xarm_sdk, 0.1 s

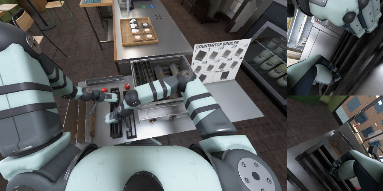R 267 175 809, 9 1 -100, -17 99 -1, 0, tips 12 32 104, 14 44 105, 6 37 53, -9 35 47. L 398 192 809, 21 3 -98, -17 98 0, 0, tips 13 -30 104, 14 -43 105, 6 -37 54, -8 -35 48. Base. Head 0 60. Camera 123 3 1387, 49 0 -87, 0 -100 0
right.set_servo_cartesian([266.9, 174.6, 808.6, -179.5, 4.9, -170.2])
right.set_gripper_position(0)
right.move_thumb(12.3, 31.5, 104.0)
right.move_index(13.9, 44.2, 104.8)
right.move_middle(5.8, 37.4, 53.3)
right.move_ring(-8.9, 35.2, 47.1)
left.set_servo_cartesian([397.9, 192.4, 808.5, -179.7, 12.0, -169.9])
left.set_gripper_position(0)
left.move_thumb(12.9, -30.4, 104.5)
left.move_index(14.1, -43.1, 104.7)
left.move_middle(5.5, -37.3, 53.6)
left.move_ring(-8.0, -34.8, 47.8)
base.move(0.0, 0.0, 0.0)
head.move(0.1, 60.2)

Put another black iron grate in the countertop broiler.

right.set_servo_cartesian([277.9, 170.4, 857.0, -178.8, 5.3, -170.2])
right.move_thumb(18.4, 68.3, 81.0)
right.move_index(22.2, 11.1, 80.9)
right.move_middle(5.8, 37.5, 53.3)
right.move_ring(-8.9, 35.2, 46.9)
left.set_servo_cartesian([410.0, 188.0, 858.8, -178.6, 12.2, -169.6])
left.move_thumb(18.4, -67.5, 80.7)
left.move_index(21.9, -10.9, 80.2)
left.move_middle(5.5, -38.3, 52.6)
left.move_ring(-9.0, -35.8, 46.8)
base.move(0.1, 0.0, 0.0)
